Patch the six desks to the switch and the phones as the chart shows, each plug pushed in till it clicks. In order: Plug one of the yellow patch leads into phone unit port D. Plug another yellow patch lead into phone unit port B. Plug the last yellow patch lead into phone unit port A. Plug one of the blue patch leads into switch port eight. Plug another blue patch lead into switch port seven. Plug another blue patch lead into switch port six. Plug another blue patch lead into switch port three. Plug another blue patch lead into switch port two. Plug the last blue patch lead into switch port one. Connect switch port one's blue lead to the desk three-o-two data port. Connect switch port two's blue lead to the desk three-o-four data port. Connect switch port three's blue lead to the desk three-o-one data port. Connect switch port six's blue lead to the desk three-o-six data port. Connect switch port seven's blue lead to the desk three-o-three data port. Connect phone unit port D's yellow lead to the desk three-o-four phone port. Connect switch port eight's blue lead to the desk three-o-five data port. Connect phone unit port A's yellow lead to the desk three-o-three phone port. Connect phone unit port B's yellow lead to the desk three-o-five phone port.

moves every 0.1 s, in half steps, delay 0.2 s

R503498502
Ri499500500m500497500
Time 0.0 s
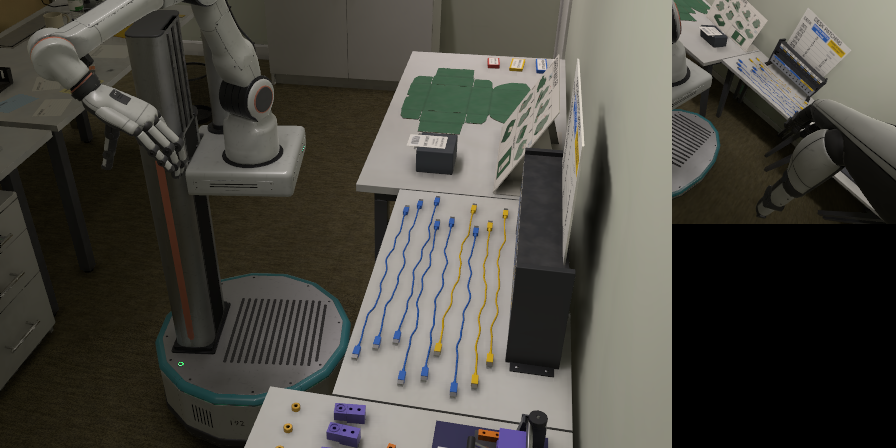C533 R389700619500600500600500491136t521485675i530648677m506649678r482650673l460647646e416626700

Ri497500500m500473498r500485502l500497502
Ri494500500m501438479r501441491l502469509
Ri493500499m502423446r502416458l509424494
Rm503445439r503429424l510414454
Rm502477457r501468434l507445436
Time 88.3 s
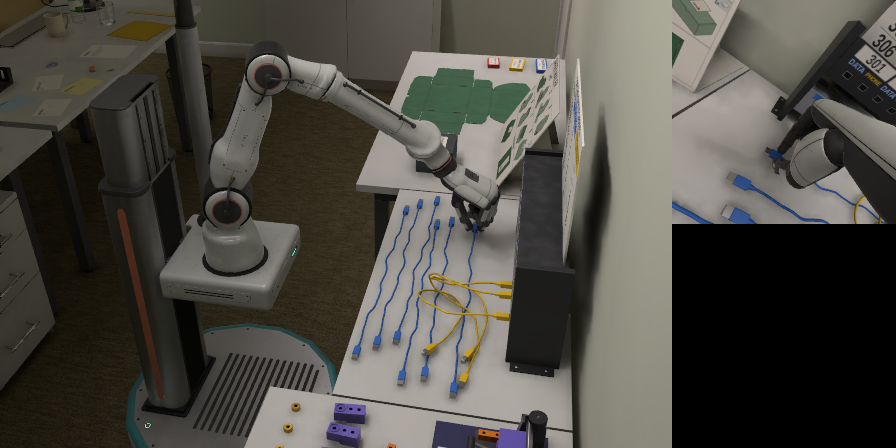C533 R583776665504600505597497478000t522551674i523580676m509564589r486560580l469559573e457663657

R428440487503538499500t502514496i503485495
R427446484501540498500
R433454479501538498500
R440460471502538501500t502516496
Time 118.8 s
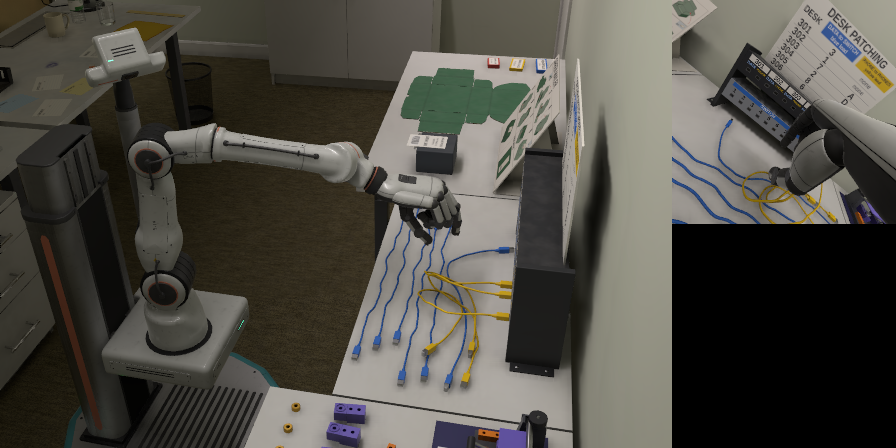C533 R554750617539591490591460493027t521533677i522600678m509562605r486557594l470556585e395697626

R509502523484474492500
R511502524483472494500
R511504524483472494500
R511502524485472493500
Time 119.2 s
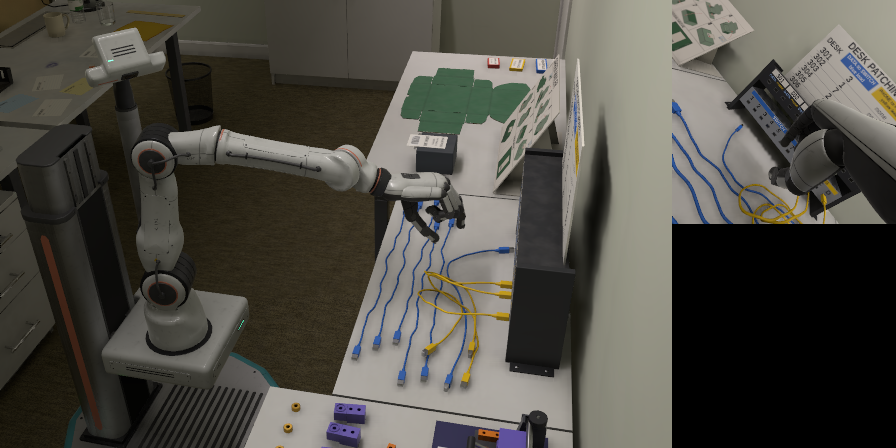C533 R558750622546587486588456518027t521533677i522600678m509562605r486557594l470556585e397697626

R511502524484472495500
R513500525483470494500
R512502526481468493500
R511504524481468493500
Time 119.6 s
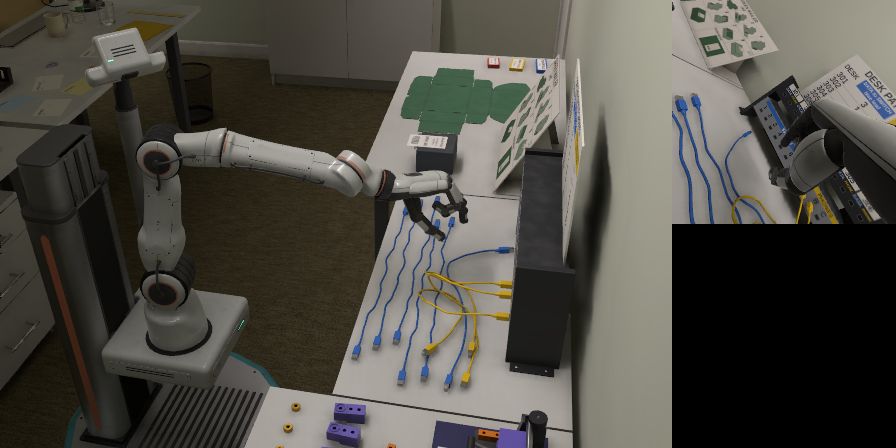C533 R561751627553584485580457542027t521533677i522600678m509562605r486557594l470556585e400697626

R511502524481468493500
R513502525483470494500
R513502525481470493500
R512504522481470493500
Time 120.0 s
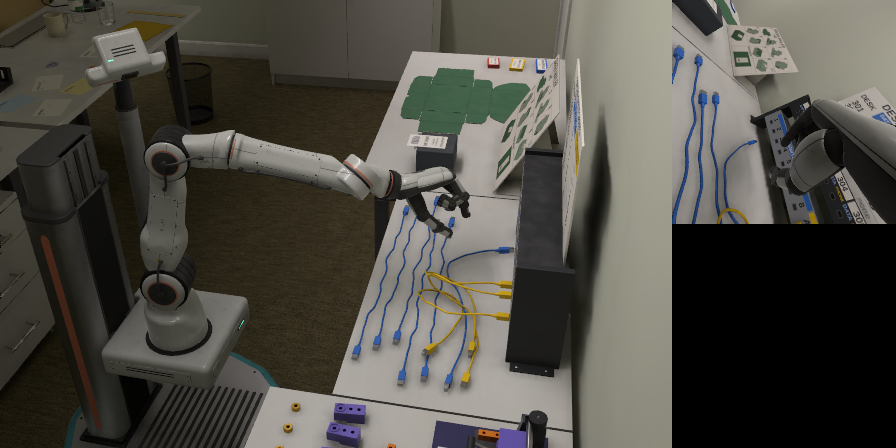C533 R565752632560578485566462565027t521533677i522600678m509562605r486557594l470556585e405698625

R512504522483470494500
R514504523482468495500
R514504523480468494500
R517510522480470494500
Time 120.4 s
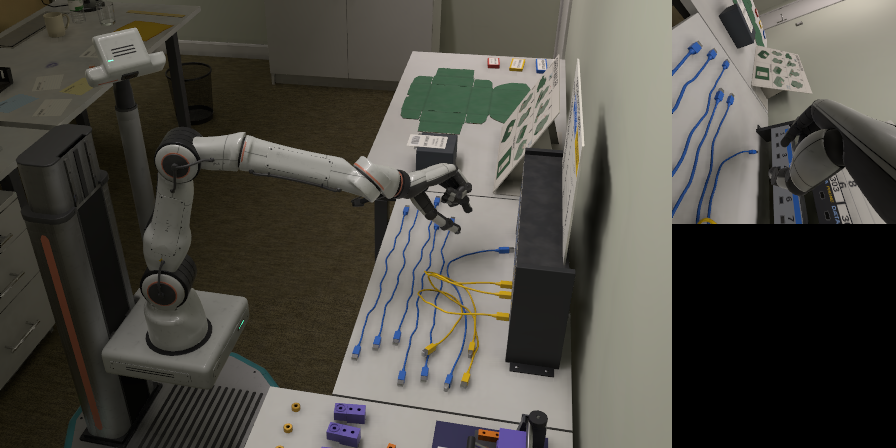C533 R568753638567573488547471583027t521533677i522600678m509562605r486557594l470556585e411699624

R526520519483470494500
R540534516483470494500
R553550510481470493500
R562564506481472493500
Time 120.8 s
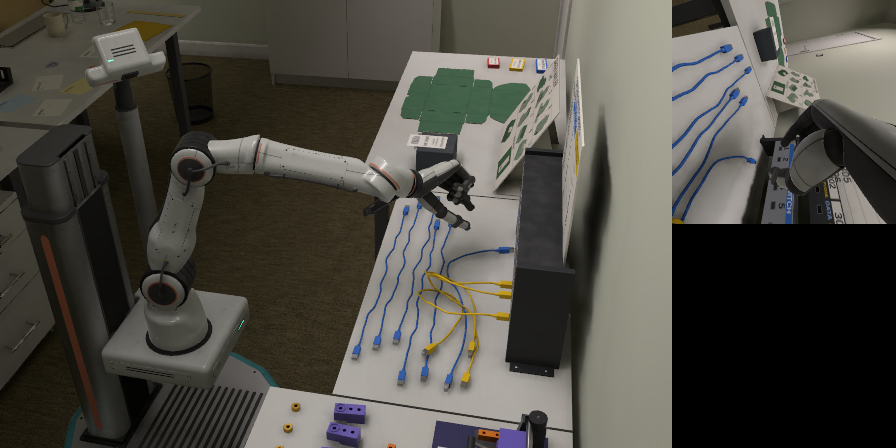C533 R573755643572569493525483595027t521533677i522600678m509562605r486557594l470556585e420702624

R562564504484476495500
R548552502489482495500
R531532500495488497500
hold
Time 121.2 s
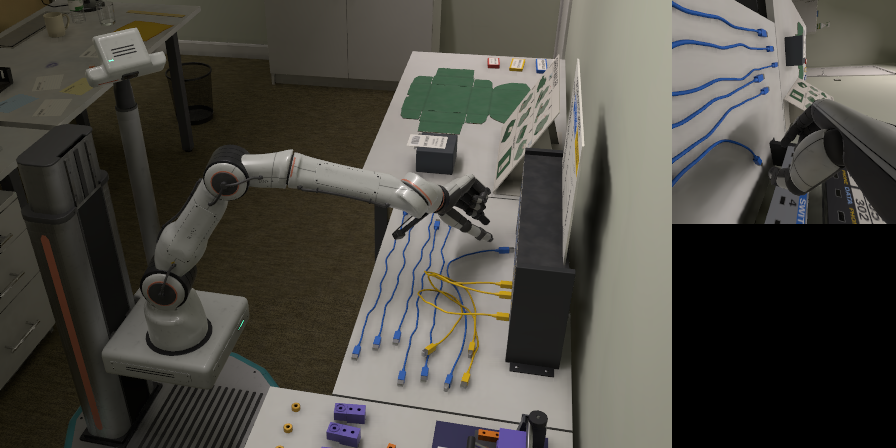C533 R586768645576565499504497600027t521533677i522600678m509562605r486557594l470556585e438711622

R501500498
hold
hold
R503504499498500499500t501506500i500496500
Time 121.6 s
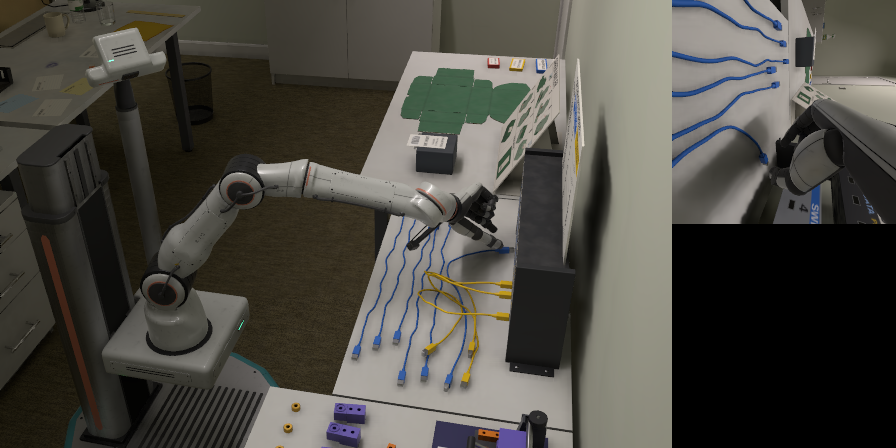C533 R591772645577564502498499600027t521533677i522600678m509562605r486557594l470556585e443715621

R508508498i500491500
R510512499500498500500t500506500i500490500
R510512499500498500500t500504500i500495500
R510510499t500504500i500497500
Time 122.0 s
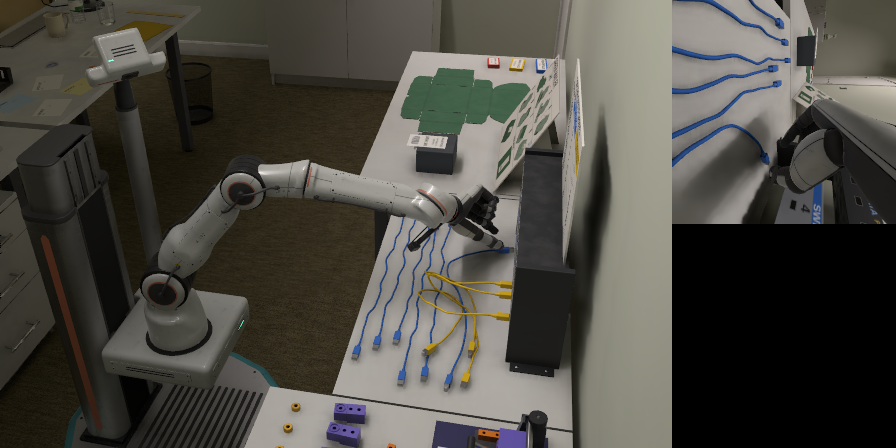C533 R592774645577564501498500600021t521537677i522596678m509562605r486557594l470556585e444716621

R508512498t500504500
R506514499t500502499i500496499r500500499l500500499
R504514498t500501500i500499500r499500500l500499500
R501516498t500503499i500496499r500500499l500500499
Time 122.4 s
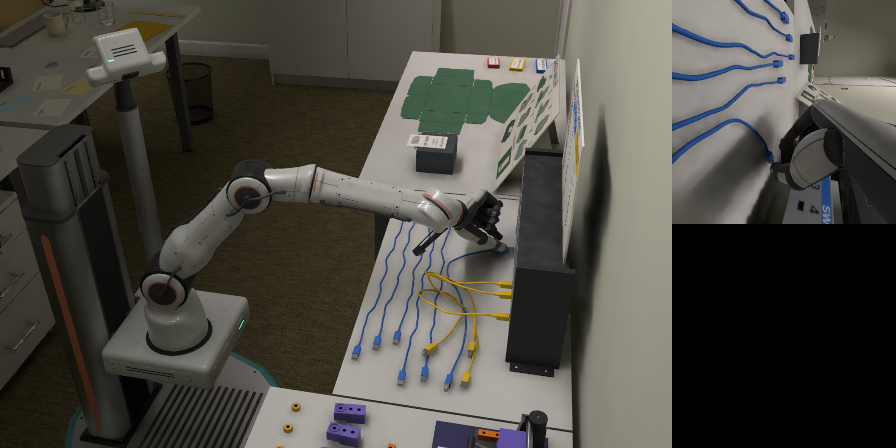C533 R594777645576564502497500600013t522542677i522590678m509562605r486557594l470556585e447718621

R498516499t500509498i501492498m500500496r500501497l500501497
R498514499t499500500i500501500m500500501r500500501l501500500
R500512500i499504501
R500508500r500500502
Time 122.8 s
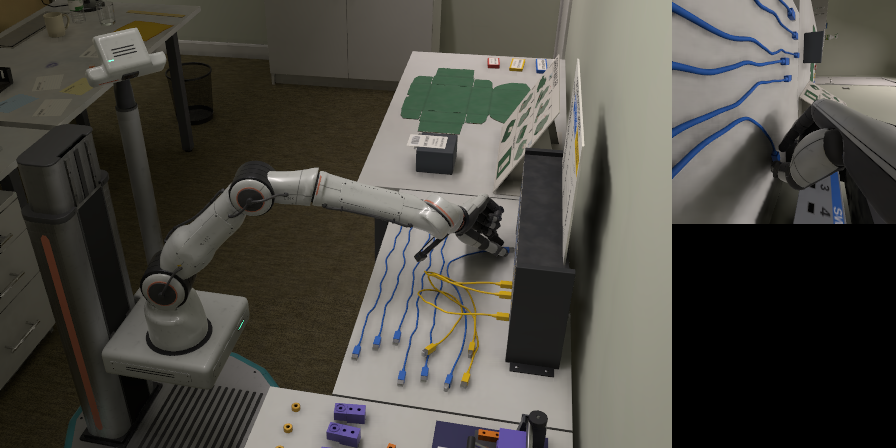C533 R595781645577564502497500600006t522546676i522585677m509562604r486557592l469556583e449719621

R498504499t500498501l500500501
Ri500504501
R498504499499498502500i499504501
Rt501500500i499504501
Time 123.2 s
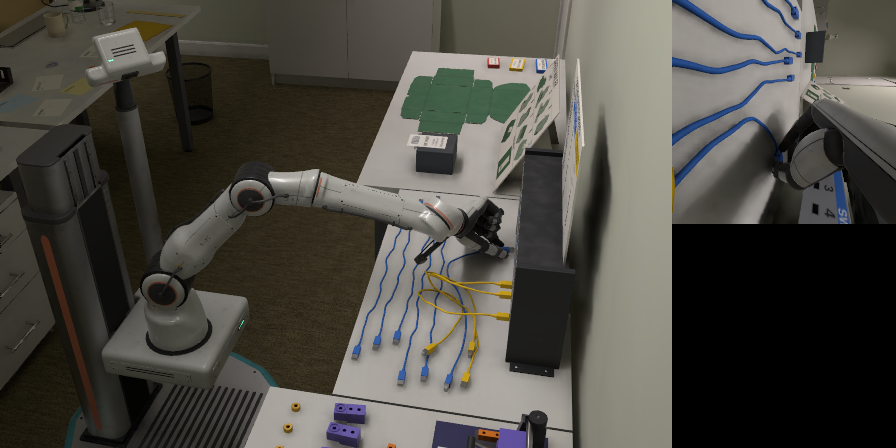C533 R595782645577564502498500600009t521544676i522587677m509562606r486557594l470555585e449720621

Ri499504501
Ri499505501
R499502502
Rt501503500i500500501
Rt501505500i501496500
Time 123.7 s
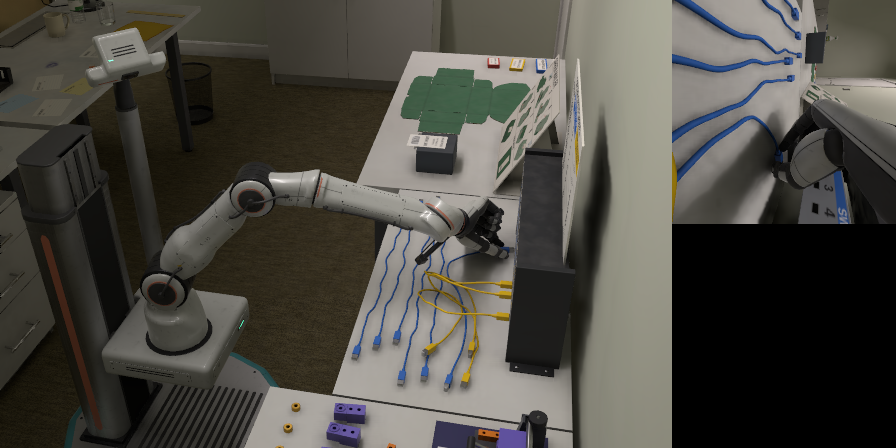C533 R595782645577564502497500600010t521544677i522588678m509562606r486557594l470555585e449720621

Ri501495500
R498502499t500505500i501493500
Rt500504500
Rt500504500i501492499
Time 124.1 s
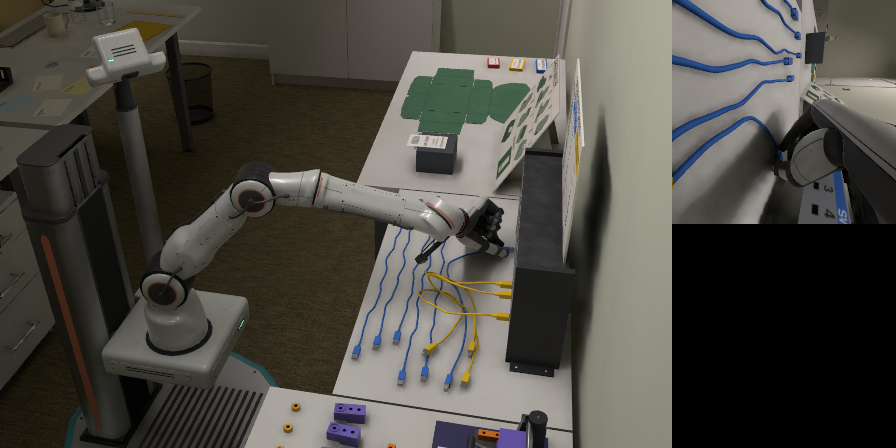C533 R595782645577564502497500600006t521548677i522588679m509562606r486557594l470555585e449720621

Rt500504500i501491499
Rt500504500i501492499
Rt500503499i501494498m500500499
Rt501511496i502487495m500500496r500500497l501501497
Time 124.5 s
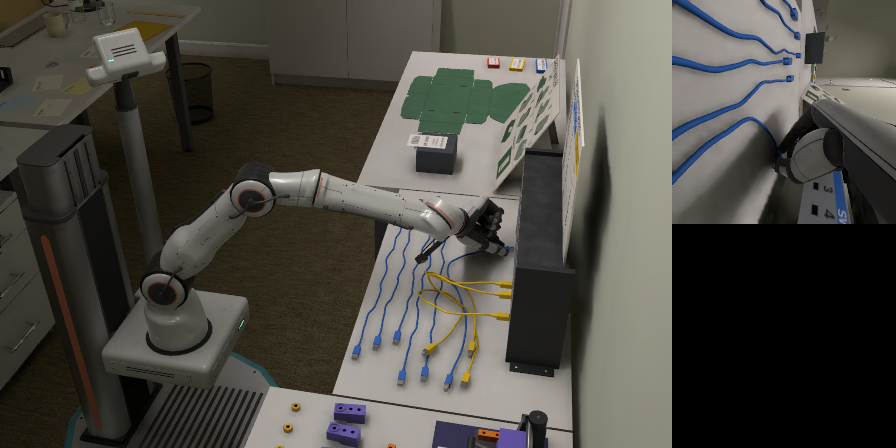C533 R595782646577564503496500600000t521552677i522583679m509562606r486557594l470555585e449720621

Rt502518493i504480492m500499495r500500496l501501496
Rt502519493i504479492m500500495r500500496
Ri504478492m500500495r500500496l501501496
Rt502518494m500500496r500500496
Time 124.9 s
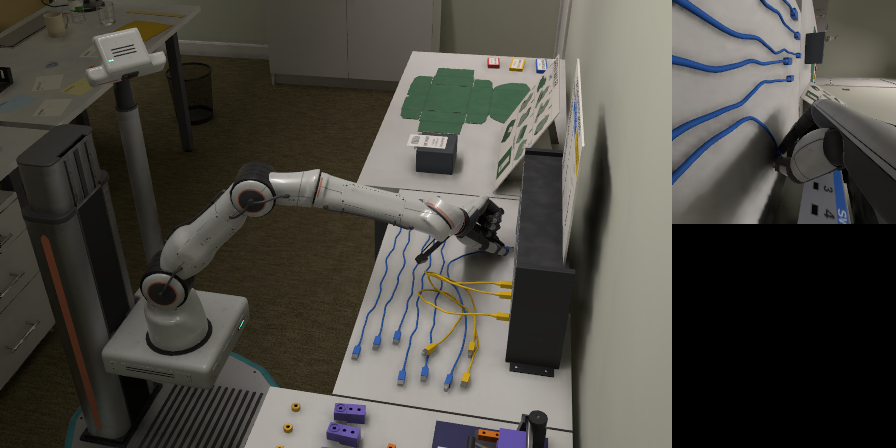C533 R595782645577564503497500600000t521553676i523581679m509562603r486557591l470556582e449720621

Rm500500496r500500496l501501497
Rm500500496r500501496l500501497
hold
R497502498m500500496r500501496l500501497
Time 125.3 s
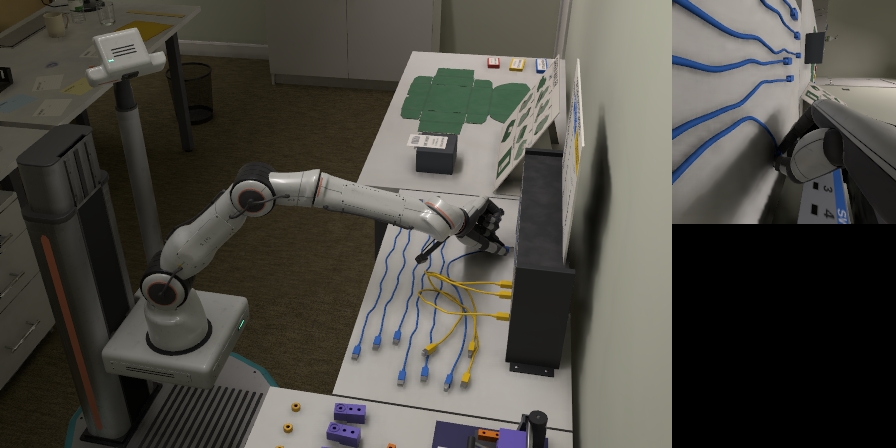C533 R595782645577564503497500600000t521554676i523581679m509562597r486557587l470557578e449720621

R494492498
R488480500m500500496r499501497l500501497
R480462502496502500500t502516495i503482494m500501497r499501497
R466452505490502501500t501510497i501488496m500501497r499502498l500501498
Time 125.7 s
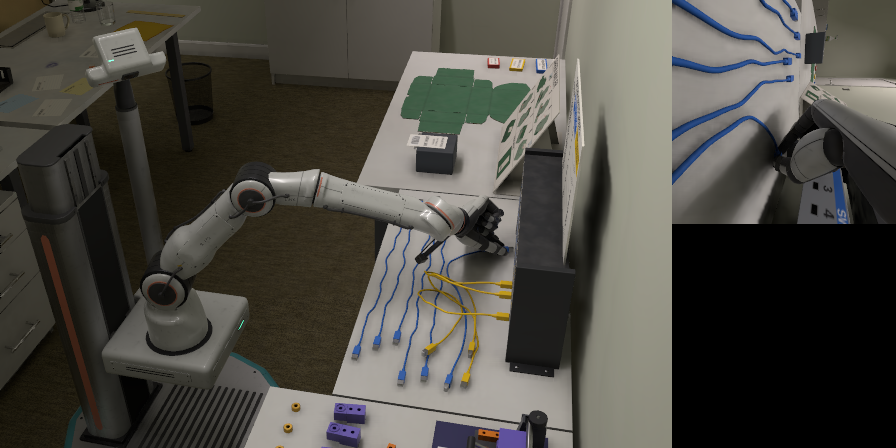C533 R595781645577564502497500600000t521554676i523581679m509562593r486558582l470558575e449720621

R441448507479502503500t501509497i501489496m500501498
R419450508469504504500t502511496i502487495r500502499
R408448508465506504500t502514496i502485495
R409454506463506505500t502516495i502484494
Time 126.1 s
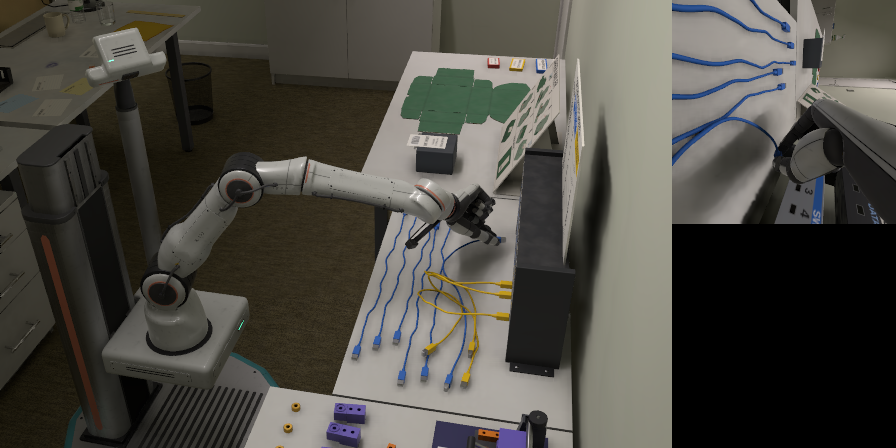C533 R588773646576565496498508600000t521553676i523581679m509564589r486560580l469560572e441713623

R416460501462506507500t502518494i503482493
R425464495462506507500t503520493i504479492
R432470488461506509500
R441476481462506507500
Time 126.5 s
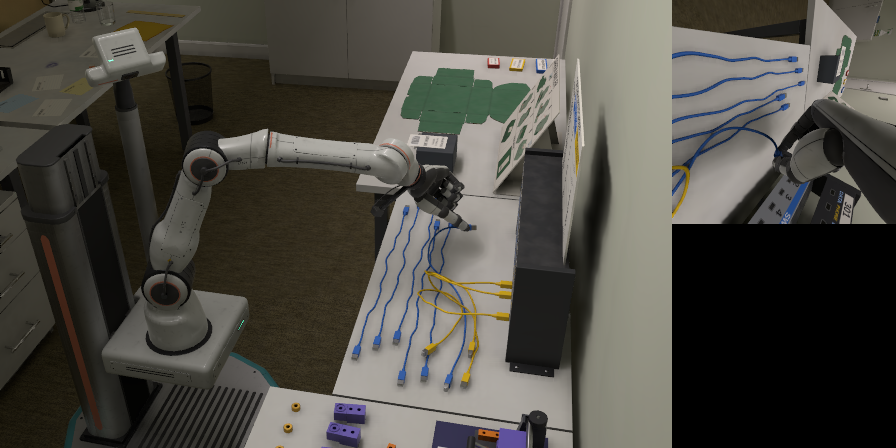C533 R569763646575562476501535594000t522553676i523580678m509564589r486561579l469560572e421702628

R448480474461506506500
R455484469461508506500
R461488464462508507500
R465492461463508505500
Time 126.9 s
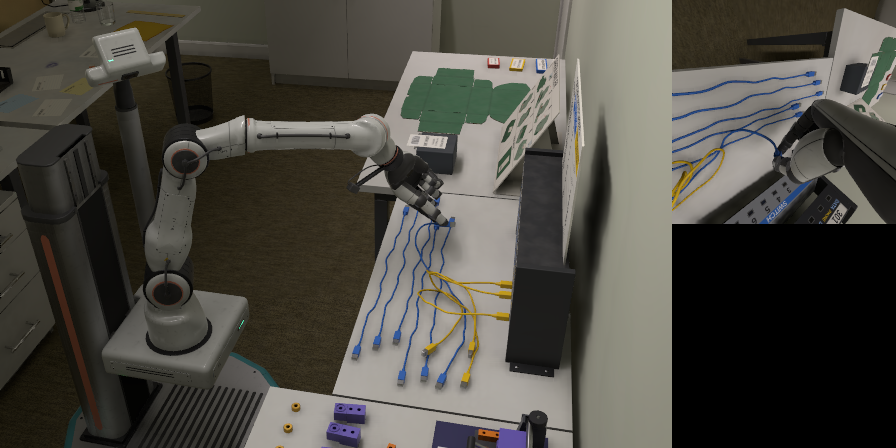C533 R556757642572555457503560580000t522553676i524580678m509564589r486561579l469560572e411699630

R466492460461508506500
R468492461461508506500
R468494461462506504500
R472498458462506504500
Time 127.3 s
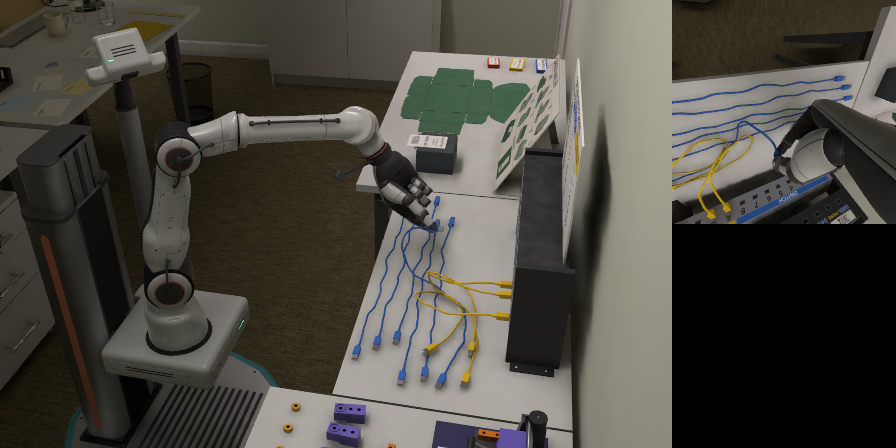C533 R548755633568543440504580561000t522553676i524580678m509564589r486561579l469560572e407698631

R487502454462508504500
R504510448462508504500
R528522442463508505500
R548528436463508505500
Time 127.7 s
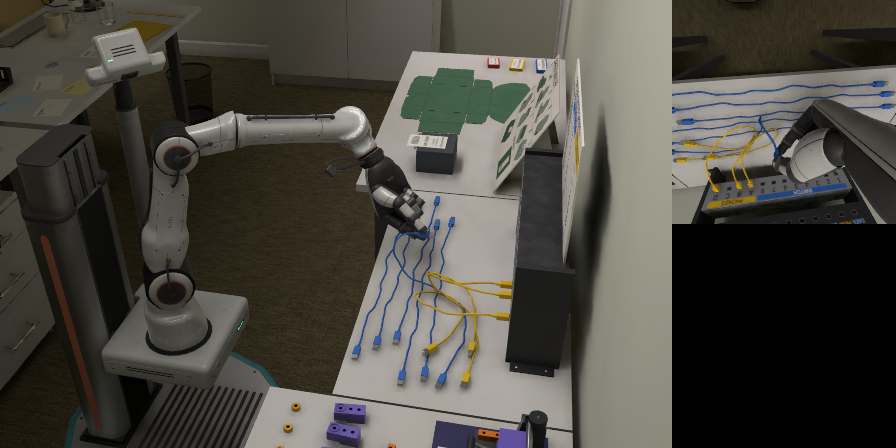C533 R543753623564526428503593536000t522553676i524580678m509564589r486561579l469560572e406698631

R566534437466506505500
R575538441472504503500
R563532453480502502500
R545522467486502500500
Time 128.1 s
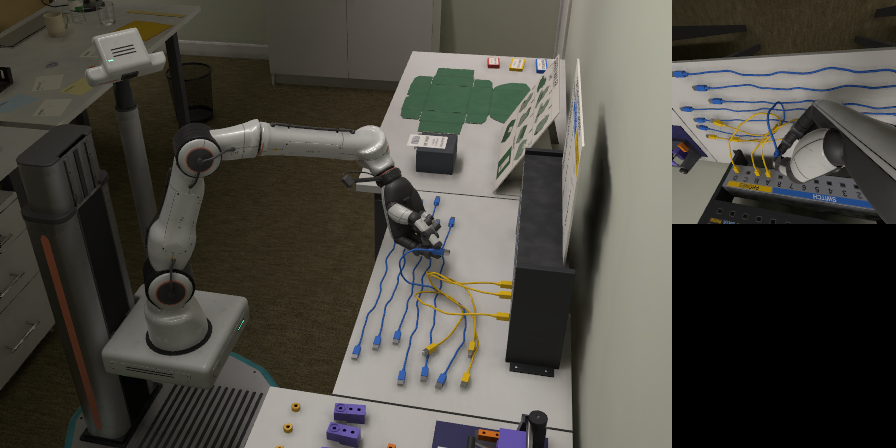C533 R552758610560508420500599511000t522553676i524580678m509564589r486561579l469560572e419702635

R522510483
R506504494
hold
R499500497500498500500t502514496i501486495
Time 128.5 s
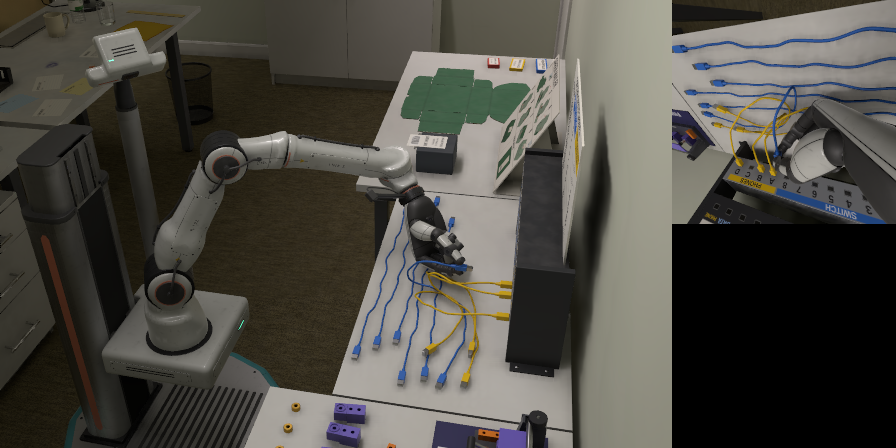C533 R563762603558500419500600500000t522553676i524580678m509564589r486561579l469560572e431708636

R499500497t502508497i500491497
hold
hold
Rt502510498
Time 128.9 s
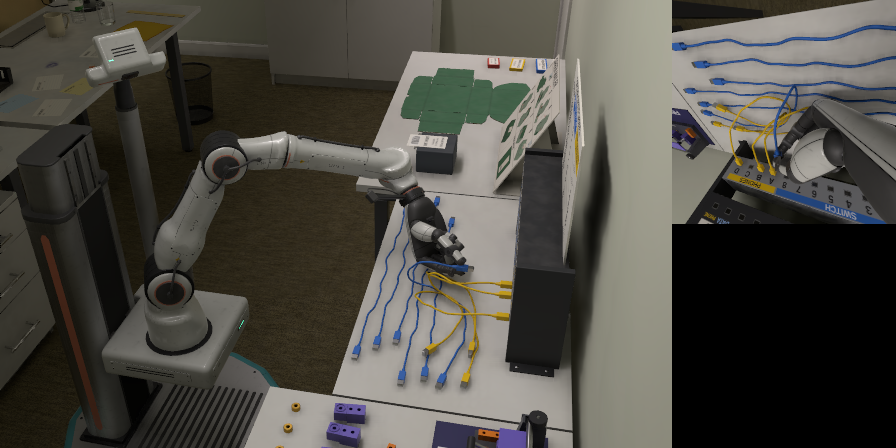C533 R563763603559500419500600500000t522553676i523580678m509564589r486561579l469560572e431707636

hold
R496496500
hold
hold
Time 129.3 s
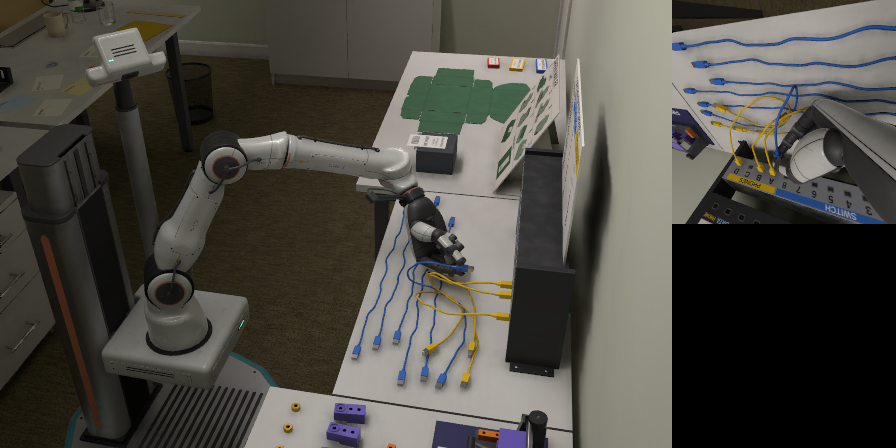C533 R563763603559500419500600500000t523552677i523580678m509564589r486561579l469560572e431707636

hold
R517500496
R539502491503500499500
R562506485
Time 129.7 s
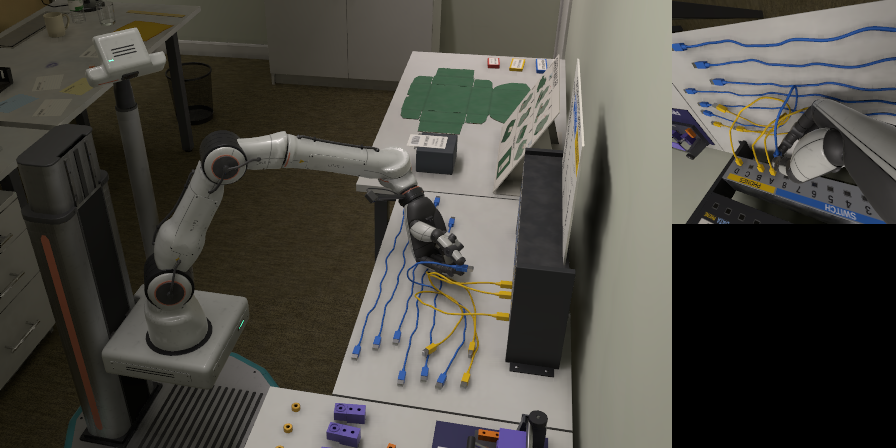C533 R563762603559500419500600500000t523552677i523581678m509564589r486561579l469560572e431707636

R575506483503500499500t501512496i502489497
R563506486503500499500t501511496i502490497
R547502490503498499500t501513496i502488496
R522498495t501514496i502485495
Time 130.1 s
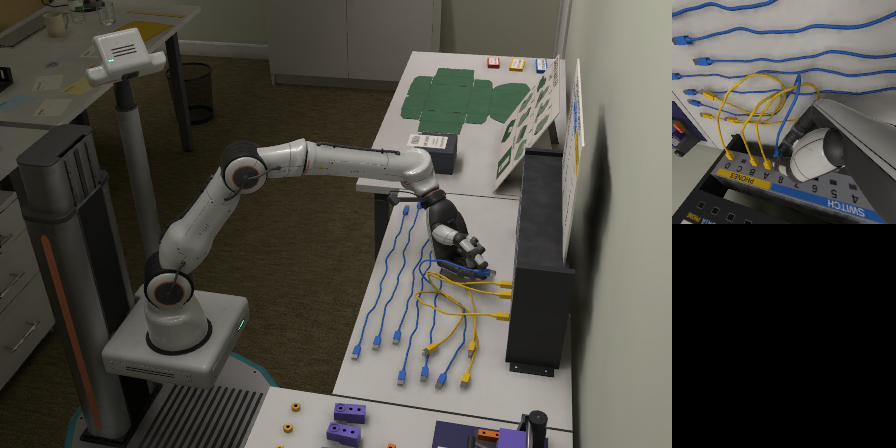C533 R577764600558502419499600502000t523553677i523581679m509564589r486561579l469560572e442714636

Rt501512497i502487496
Rt501510497i502489497
Rt501509497i502490497
R499498497i501490497
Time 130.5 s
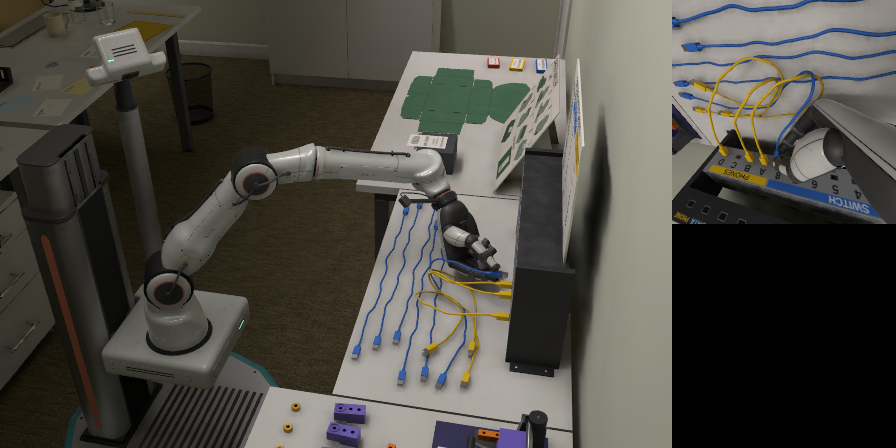C533 R581765599559503419499600503000t522553677i523581679m509564589r486561579l469560572e447719636

R505498496502498501500
R510496495503498502500
R512496496503498502500
R511498498
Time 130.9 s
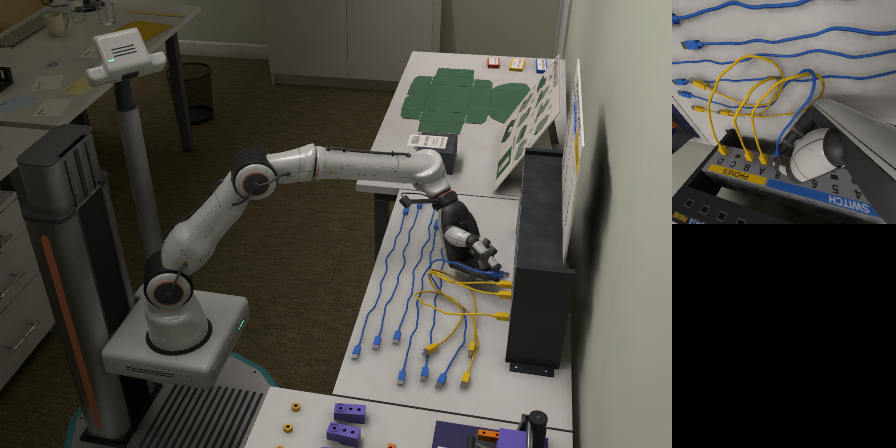C533 R582765599559504420499600503000t522553676i523581679m509564589r486561579l469560572e447719636

R509498496
R507498497
R505498496t500511497i502488496
Rt500513496i502486495
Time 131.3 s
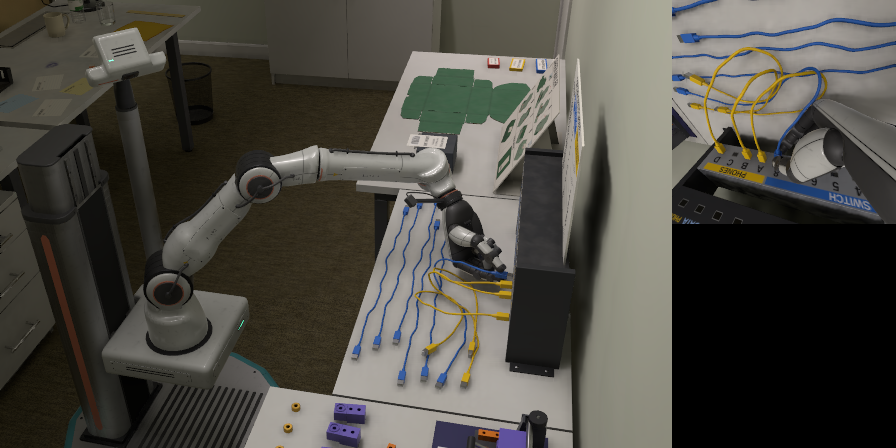C533 R585764599560505420498600505000t523553676i523581679m509564589r486561579l469560572e449721636

Rt501515495i503484494
Rt501517494i503483494
Rt501519493i503481493
R499496497t501520493i503480493
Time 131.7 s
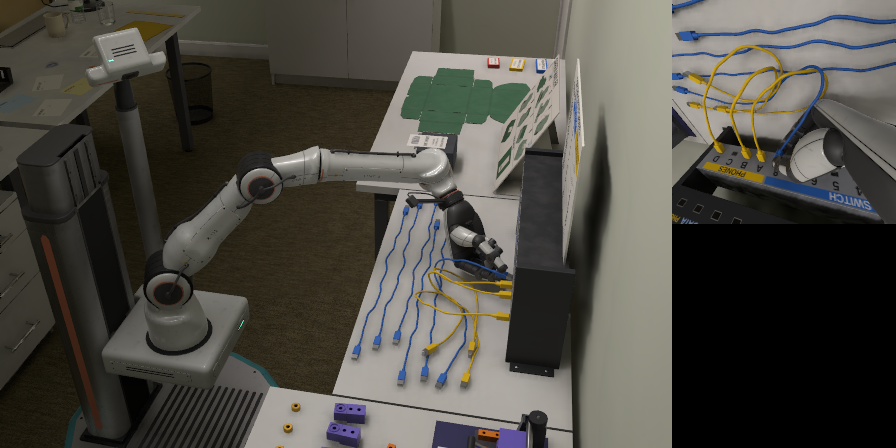C533 R585765599560505420498600505000t523553676i523580678m509564589r486561579l469560572e450721636

R502496497
R505498496
R507498493
R507498493
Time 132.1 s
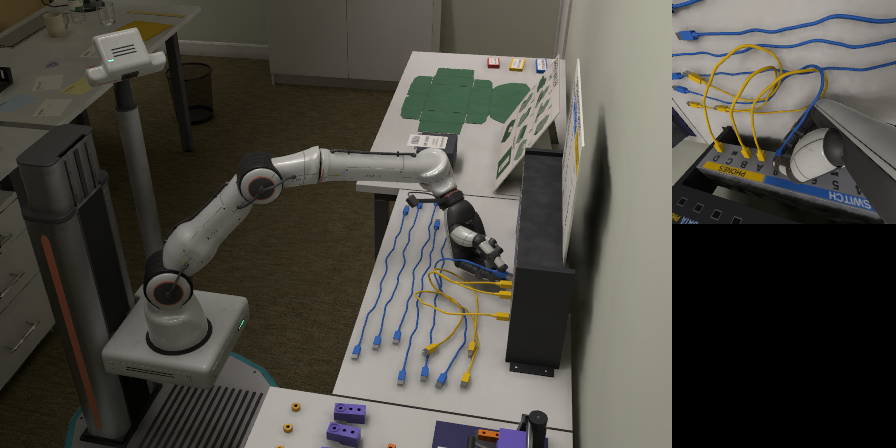C533 R586764599560505420498600505000t523553676i523580679m509564589r486561579l469560572e450721636

hold
hold
hold
hold
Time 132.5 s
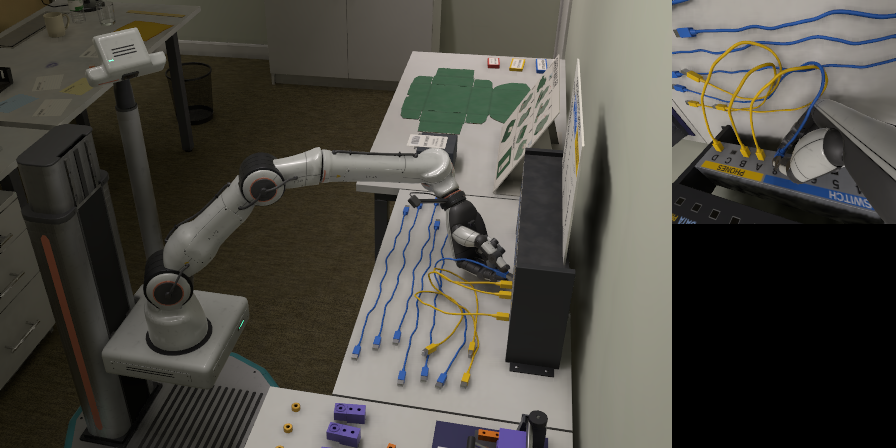C533 R587765598560505420498600505000t522554676i523581679m509564589r486561579l469560572e451722636

R502498494
R504498493
hold
hold
hold
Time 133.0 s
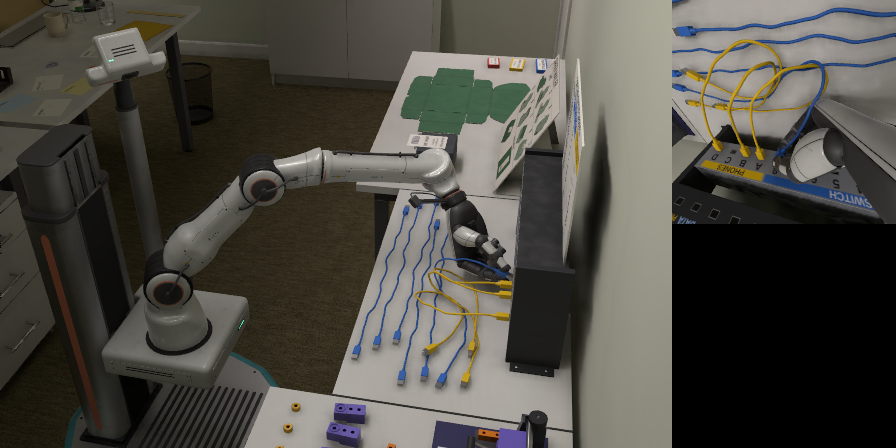C533 R587765598560505420498600505000t522554676i523581679m509564589r486561579l469560572e452723636

hold
R503498495
hold
hold
